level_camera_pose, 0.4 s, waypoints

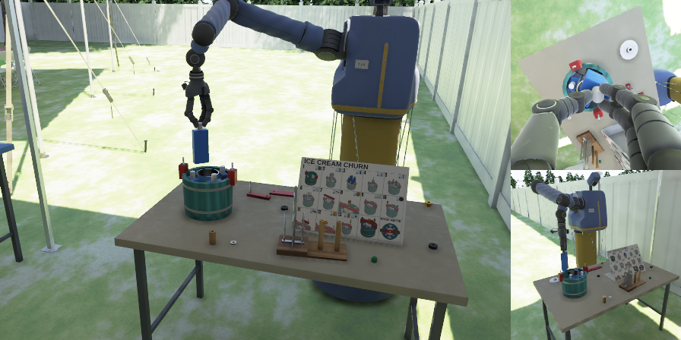R -229 439 1757, 2 100 4, 66 -4 75, 8, tips 0 -16 176, 15 15 178, -15 14 178. Base. Camera 822, 0 35 94, 100 -1 0
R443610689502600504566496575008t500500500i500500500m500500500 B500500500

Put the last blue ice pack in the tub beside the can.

R444642688502600506563494578000t500517493i500486495m500487495
